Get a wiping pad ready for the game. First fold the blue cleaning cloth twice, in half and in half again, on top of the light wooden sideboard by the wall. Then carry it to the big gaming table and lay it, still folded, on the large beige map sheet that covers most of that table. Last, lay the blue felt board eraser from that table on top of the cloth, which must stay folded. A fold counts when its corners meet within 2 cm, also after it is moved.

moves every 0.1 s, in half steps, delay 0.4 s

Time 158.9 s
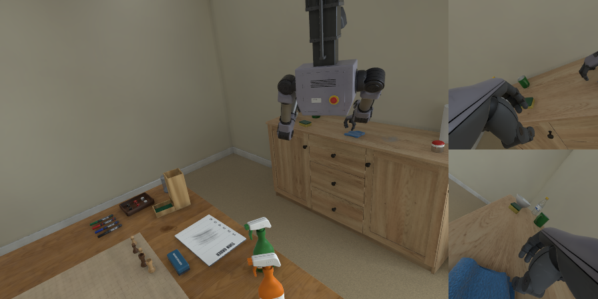C523 R711710773494598521459478588037t514521624i523572625m505572626r489540566l473538559e688652673 L620659776518598513453520414035t515478624i523428625m505428625r489460566l473462559e574670694

hold
hold
R506496472502492502500
R513492441506484504500
R519490413505478506500
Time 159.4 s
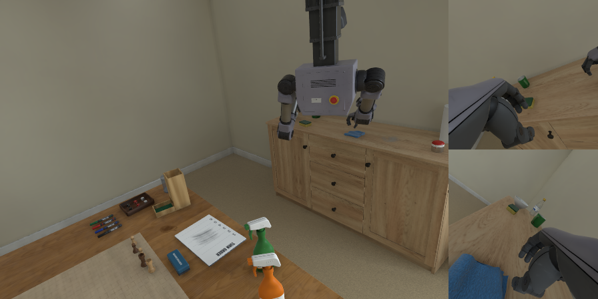C523 R714705770494598521459478588037t514521624i523572625m505572626r489540566l473538559e689654671 L620659776518598513453520414035t515478624i523428625m505428625r489460566l473462559e574670694

R522488403507474509500
R522490403507472511500
R521496411509474513500
R517512439515484517500
R511528469520494520500
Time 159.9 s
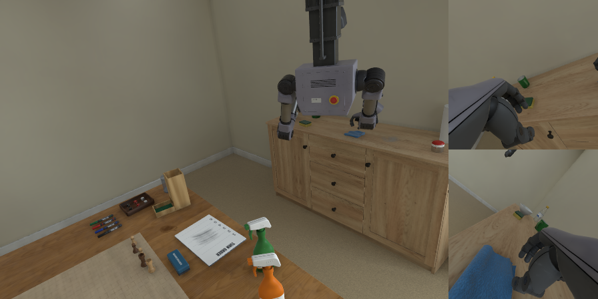C523 R717703757488596524449474582037t514521624i523572625m505572626r489540566l473538559e692659662 L620659776518598513453520414035t515478624i523428625m505428625r489460566l473462559e574670694

R503536490519500518500
R498534502515500513500
R495534510511500509500
R493530511507500507500
R496518506
